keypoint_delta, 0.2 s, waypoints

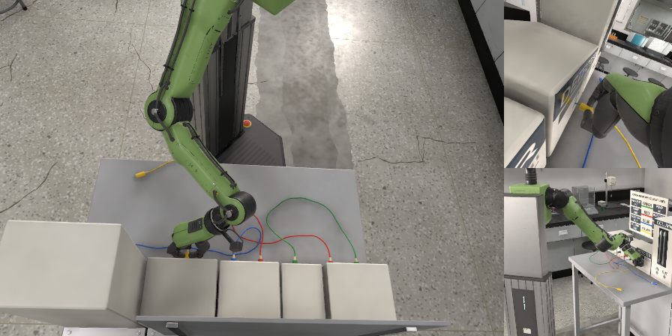R -87 967 240, -11 95 -29, -99 -12 -1, 1, tips 18 35 106, 19 56 108, 6 45 62, -10 43 56. Base. Camera 1008, 8 88 46, 100 -9 0

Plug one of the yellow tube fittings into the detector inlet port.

R500500500494500498503501498t505523485i506477479m500500500r500500500
